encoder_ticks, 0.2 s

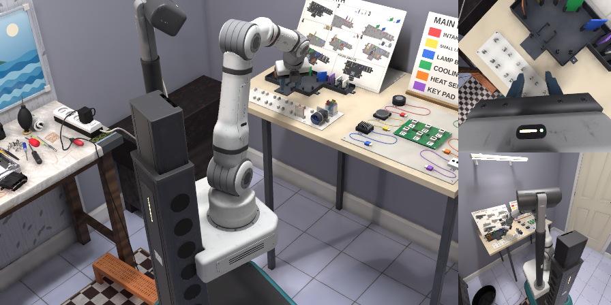R joints -26 9 113 23 42 -56, 487 265 872, 16 38 -91, 91 -40 0, 44. Torso joints 273. Base. Camera -692 -1308 1968, 41 71 -57, 84 -54 -7
1756,2148,3330,2315,2528,1414,44,273,0,0,2048

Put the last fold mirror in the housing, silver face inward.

1759,2094,3395,2240,2469,1621,44,273,0,0,2048
